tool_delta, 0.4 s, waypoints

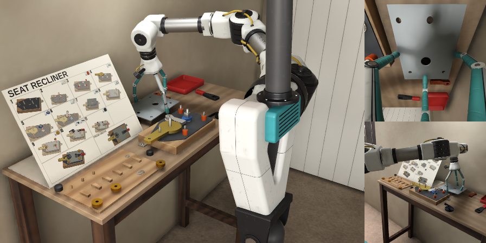R -87 668 1547, 15 96 22, -45 -13 89, 121, tips 0 -82 199, 74 48 199, -27 15 201. Base. Camera 708, 0 44 90, 100 -1 0

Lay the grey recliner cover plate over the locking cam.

R471445434502504500488t498535503i463449501m500506500 B500500500
